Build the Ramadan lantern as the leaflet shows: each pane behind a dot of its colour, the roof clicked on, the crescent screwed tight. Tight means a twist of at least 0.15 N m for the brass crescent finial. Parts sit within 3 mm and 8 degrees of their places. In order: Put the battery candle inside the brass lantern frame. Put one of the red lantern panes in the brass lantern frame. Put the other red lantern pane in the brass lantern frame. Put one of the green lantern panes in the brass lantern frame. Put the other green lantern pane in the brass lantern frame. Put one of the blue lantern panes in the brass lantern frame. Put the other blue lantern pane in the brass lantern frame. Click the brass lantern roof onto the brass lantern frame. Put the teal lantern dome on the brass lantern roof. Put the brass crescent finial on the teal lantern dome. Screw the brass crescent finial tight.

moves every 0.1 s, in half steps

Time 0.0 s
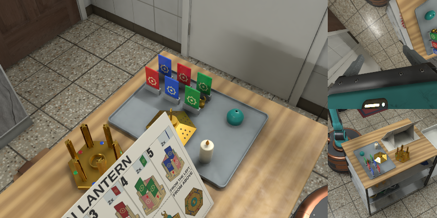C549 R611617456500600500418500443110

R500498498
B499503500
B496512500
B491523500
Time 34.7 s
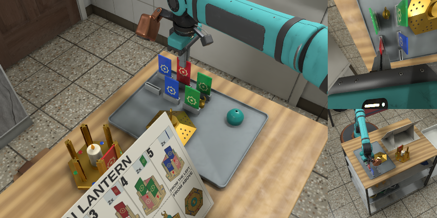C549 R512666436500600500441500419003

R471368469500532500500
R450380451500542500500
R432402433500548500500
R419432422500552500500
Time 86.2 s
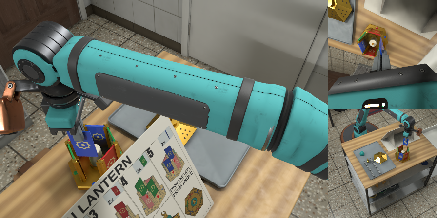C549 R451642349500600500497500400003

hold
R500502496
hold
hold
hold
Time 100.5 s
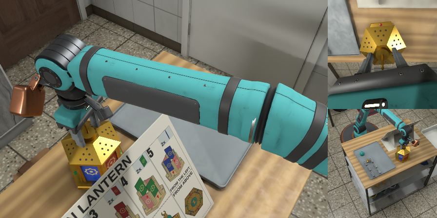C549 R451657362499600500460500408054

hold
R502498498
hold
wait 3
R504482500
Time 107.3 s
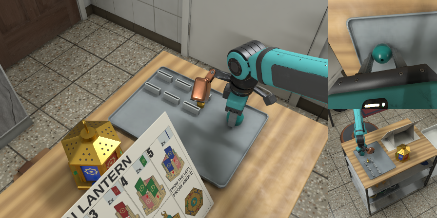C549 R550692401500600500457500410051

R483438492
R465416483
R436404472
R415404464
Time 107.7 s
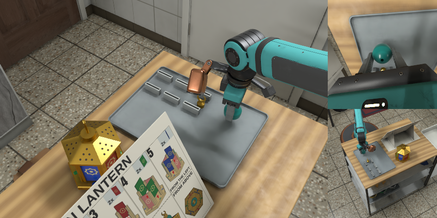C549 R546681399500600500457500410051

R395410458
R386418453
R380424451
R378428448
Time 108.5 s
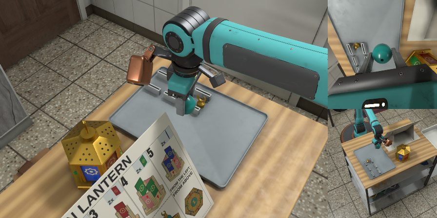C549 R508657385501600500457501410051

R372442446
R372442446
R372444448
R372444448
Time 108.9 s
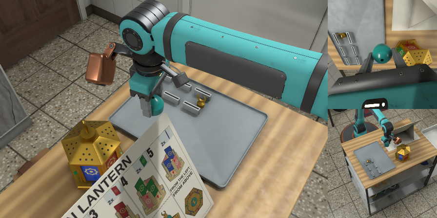C549 R488648376501600500457501409051

R372446448
R372448446
R374452446
R378458448
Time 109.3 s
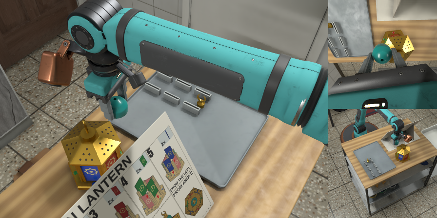C549 R467640368501600500457501410051

R397472458
R421484466
R450494477
R475500488
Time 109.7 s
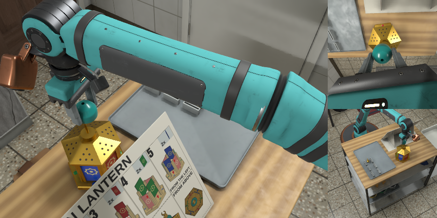C549 R452637362501600500457500410051

hold
R498500498
hold
hold
hold
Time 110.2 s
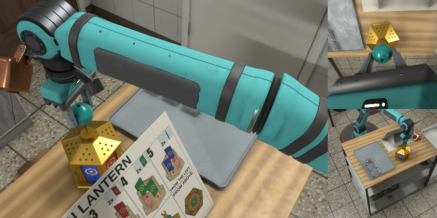C549 R451638362500600500457500410051

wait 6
R504496500
R506496501
hold
hold
hold
R502504500
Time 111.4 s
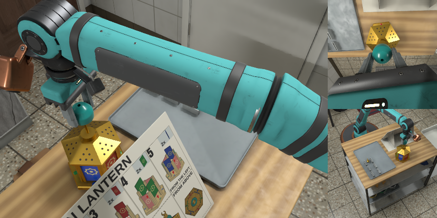C549 R451638362500600500457500410051

R502514500
R502526500
R502534500
R502550500
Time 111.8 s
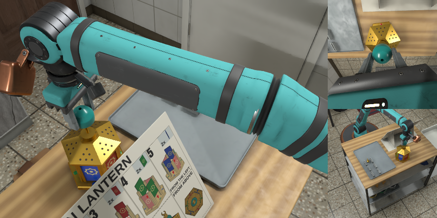C549 R451642362500600500457500410051

R502562500
R504562498
R504550498
R504528498
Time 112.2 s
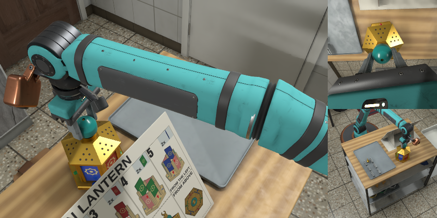C549 R451651362500600500457500410051

hold
hold
hold
R502496500
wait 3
R504496498500500500517
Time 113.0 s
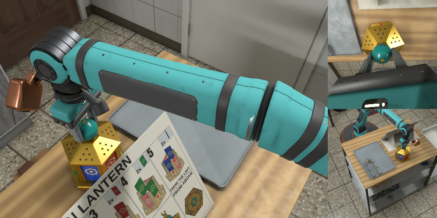C549 R451653362500600500457500410051

hold
R504498498
hold
hold
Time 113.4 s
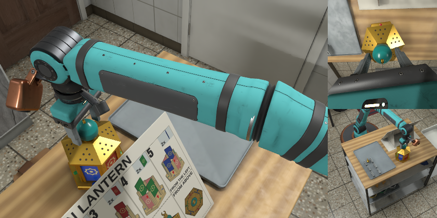C549 R451653362500600500457500410068

hold
R502484500
R502468500
R504442500
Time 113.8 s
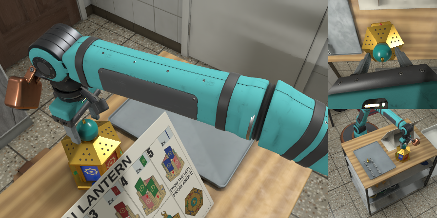C549 R451651362500600500457500410068

R506424501
R522428506
R541444514500500500460
R572474525500500500460
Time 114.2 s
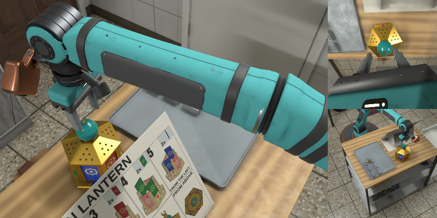C549 R454641363500600500458500409048

R599500535500502500460
R620522543500502500479
R630536548500504500500
R630544552
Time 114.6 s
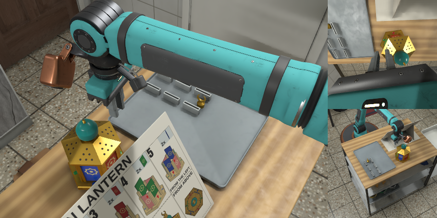C549 R472645370500600500456500410017

R629548556500504500500
R625550562500504500500
R622550568
R618550575502504500500
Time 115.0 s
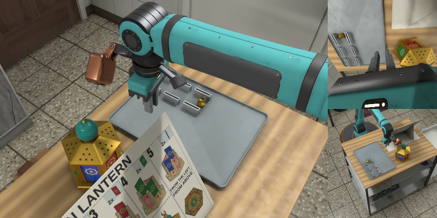C549 R491653380500600499455499411017

R613550583502504500500
R606550590
R600552596500504500500
R595552599
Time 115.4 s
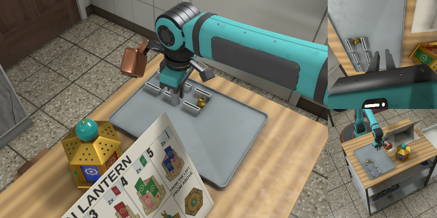C549 R508661395499600499453499412017

R593554603500504498500
R587556601
R580558594
R563556574502502500500
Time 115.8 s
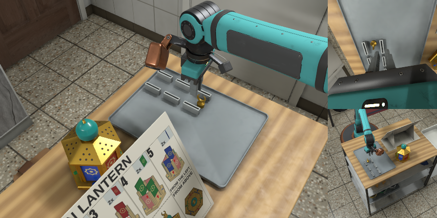C549 R521671410500600499451499413017

R547550553
R527536531
R515524515
hold
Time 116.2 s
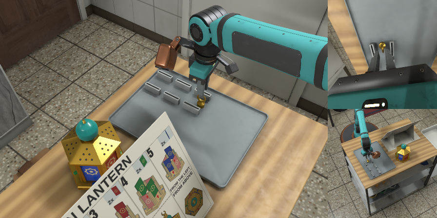C549 R526677416500600500451500413017

hold
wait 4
R500498498
R498498498
hold
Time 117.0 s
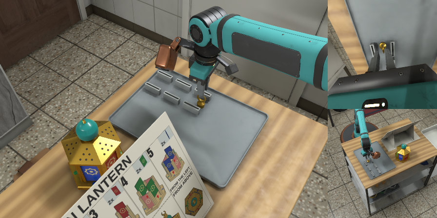C549 R526677416500600500451500413017

hold
R500498498
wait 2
R500506498
R500518498
R500538498
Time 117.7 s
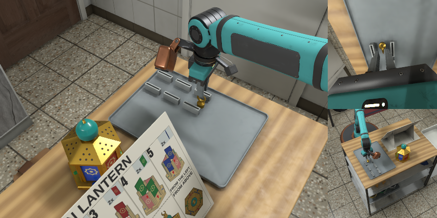C549 R525679416500600500451500413017

R500554498
R500554498
R502544496
R502524498
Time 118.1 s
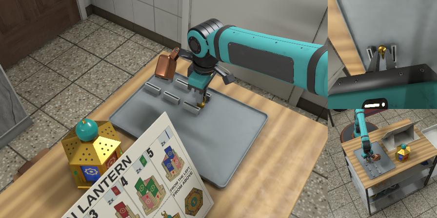C549 R525687416500600500451500413017

hold
hold
R500498498500500500483
R500498498
hold
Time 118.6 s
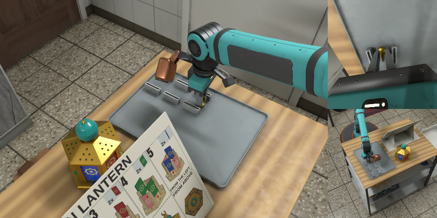C549 R525689416500600500451500413017

hold
hold
hold
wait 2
R502484500
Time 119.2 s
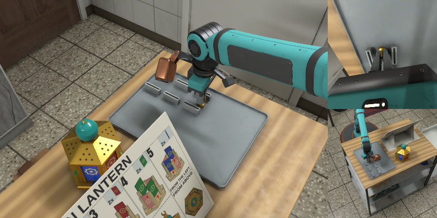C549 R525689416500600500451500413006

R500470498500498500500
R495448493500494500500
R485434487500488500500
R466426475500478500500
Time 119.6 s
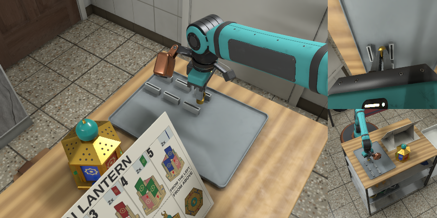C549 R524681415500600500454500411006

R449424461500466500500
R436430452500458500500
R432436449500454500500
R434444450500452500500
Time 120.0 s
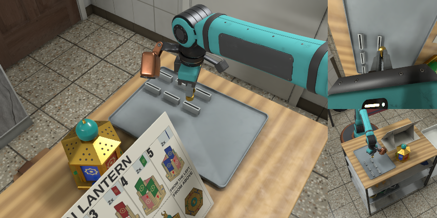C549 R514670408500600500475500403006

R438450452500450500500
R440452454500450500500
R442456456498450500500
R444458459498450502500
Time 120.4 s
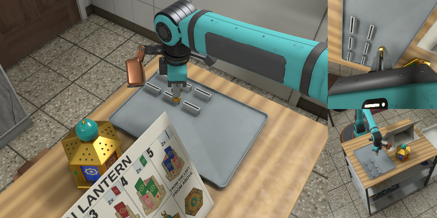C549 R504663400501600500503500400006

R446460459498450502500
R448460459500450502500
R450460459500450500500
R449462461500450500500
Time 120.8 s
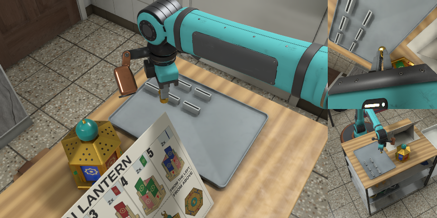C549 R496657394500600500530500405006

R449462461500450500500
R449464461500450500500
R449464461500450500500
R449464461498450500500
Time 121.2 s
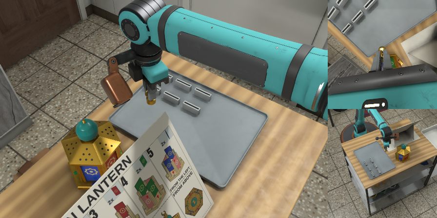C549 R487652388500600500556500417006

R449464461498450500500
R449464461500450500500
R450464459500452500500
R448462457500450502500
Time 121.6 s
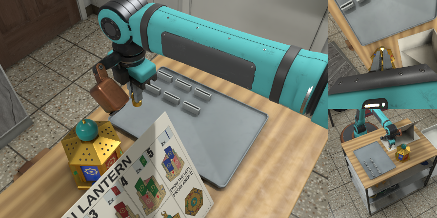C549 R479647382500600500576500435006

R446462459500450502500
R442462456500450500500
R440462456500450500500
R436460452500450500500
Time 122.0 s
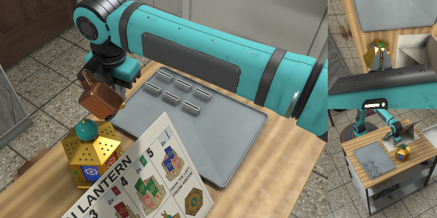C549 R469641375500600500591500459006

R434458450498452500500
R429460445498452500500
R425462443500454500500
R433470448500462500500
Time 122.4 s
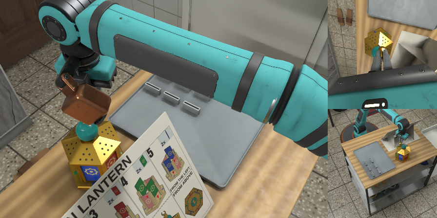C549 R457635367501600500599499484006

R444482457500472500500
R465492471500482502500
R479500484
R493500491500494502500
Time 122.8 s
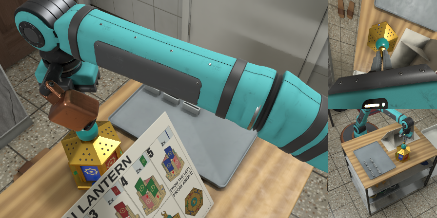C549 R451634362500600500600500494006

hold
hold
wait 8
R506496501
hold
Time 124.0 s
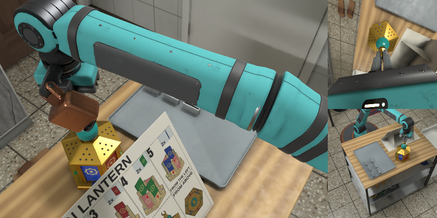C549 R451635362500600500600500495006

hold
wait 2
R502502500
R504508498
R504514498
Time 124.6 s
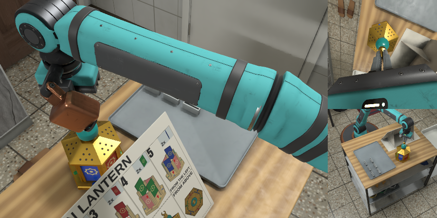C549 R451635362500600500600500495006

R504518498
R502518498
R502516500500506500500
R502510500500532500500
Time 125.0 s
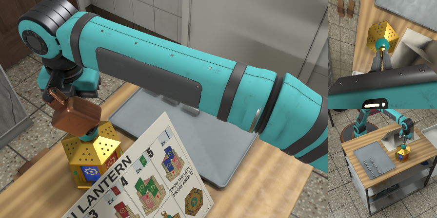C549 R451638362500600500600500494006

R504506500500562500500
R504500500500596500500
R504500500500618500500
R504500500500630500500
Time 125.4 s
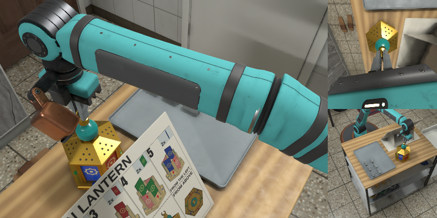C549 R451639362500600500588500453006

R504500500500636500500
R504500500500638500500
R504500500500638500500
R506502501500638500500
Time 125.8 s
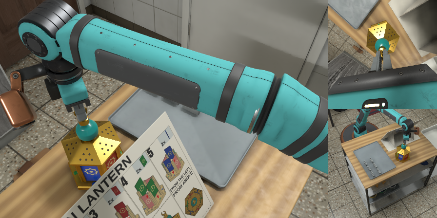C549 R451639362500600500533500406006

R506502499500638500500
R506502499500638500500
R506502499500640500500
R504502498500640500500
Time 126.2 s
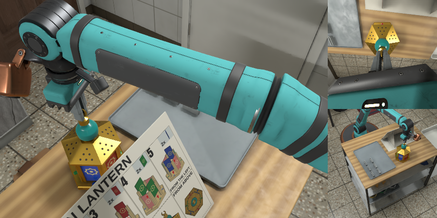C549 R451639362500600500459500409006

R504502498500638500500
R504502498500638500500
R504502498500638500500
R504502498500638498500
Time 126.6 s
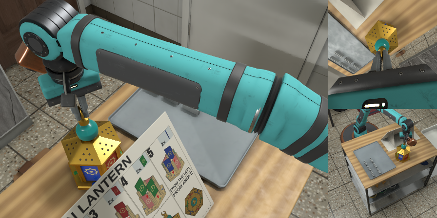C549 R451639362499600500407499462006

R504502498500638498500
R504502498500638498500
R504502498500640500500
R504502498500640500500
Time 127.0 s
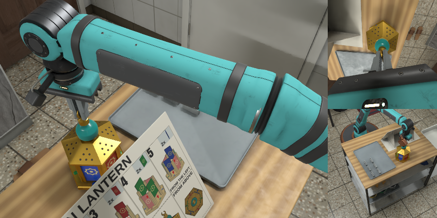C549 R451639362499600500407499537006

R504502498500640500500
R504502498498638500500
R504502498498636500500
R504502500498626500500
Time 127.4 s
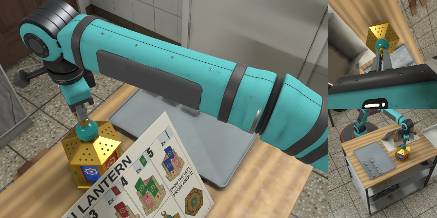C549 R451639362500600501458499591006

R504502500498612500500
R504502500498578500500
hold
hold
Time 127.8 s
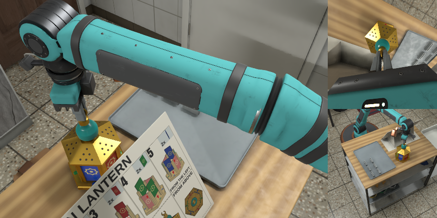C549 R451639362500600500505500600006

hold
hold
hold
R502500500500496500534
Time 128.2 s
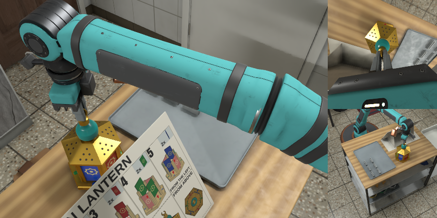C549 R451639362500600500508500600006

R504498500500488500500
R504496500500460500500
R504494498500428500500
R502494498500394500500
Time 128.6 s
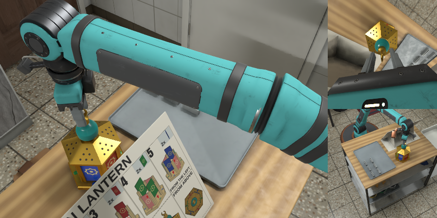C549 R451639362500600500484500599040

R502496498500370500500
R502496498500358500500
R502496498500352500500
R502496498500350500500
